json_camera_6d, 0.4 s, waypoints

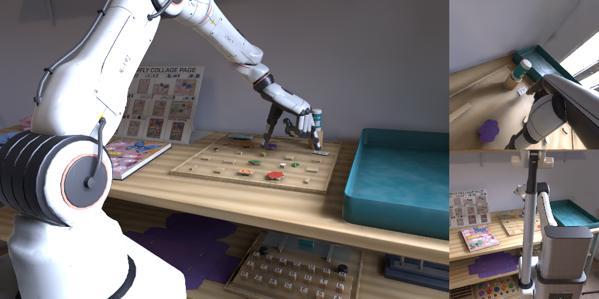R 201 -16 1025, 3 95 31, 98 4 -21, 98, tips 21 -15 176, 22 148 177, 9 62 106, -14 56 92, -30 56 84. Base. Camera 353, -4 -95 -31
{"arm": {"position": [0.201, -0.016, 1.025], "rotation": [0.215, -0.313, 0.925, 0.976, 0.040, -0.213], "gripper": 0.098, "thumb": [0.021, -0.015, 0.176], "index": [0.022, 0.148, 0.177], "middle": [0.009, 0.062, 0.106], "ring": [-0.014, 0.056, 0.092], "little": [-0.030, 0.056, 0.084]}, "base": [0.000, 0.000, 0.000]}

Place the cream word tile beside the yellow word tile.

{"arm": {"position": [0.225, -0.025, 1.019], "rotation": [0.116, -0.311, 0.943, 0.993, 0.008, -0.120], "gripper": 0.079, "thumb": [0.022, 0.000, 0.177], "index": [0.022, 0.134, 0.178], "middle": [0.009, 0.062, 0.106], "ring": [-0.014, 0.057, 0.093], "little": [-0.030, 0.055, 0.084]}, "base": [0.000, 0.000, 0.000]}
